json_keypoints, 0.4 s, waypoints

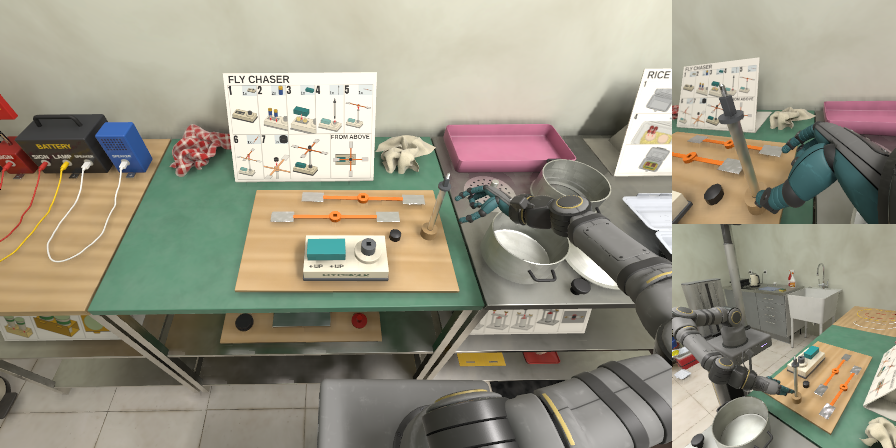R 543 -131 122, 7 77 -64, 100 -8 0, 38, tips 13 5 105, 13 74 106, 6 37 62. Base. Head 1 50. Camera 16 158 698, 64 1 -77, 1 -100 0
{"arm": {"points": [534.8, -223.4, 198.7, 514.0, -128.9, 122.0, 571.6, -133.8, 122.2], "thumb": [12.9, 4.7, 104.7], "index": [12.9, 73.7, 105.7], "middle": [5.7, 36.6, 62.0]}, "base": [0.0, 0.0, 0.000], "head": [0.010, 0.880]}

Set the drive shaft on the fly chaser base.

{"arm": {"points": [538.2, -200.6, 194.1, 523.5, -106.7, 117.4, 568.8, -110.5, 117.6], "thumb": [12.9, 11.2, 104.7], "index": [12.9, 65.7, 105.8], "middle": [4.7, 36.6, 62.0]}, "head": [0.009, 0.880]}
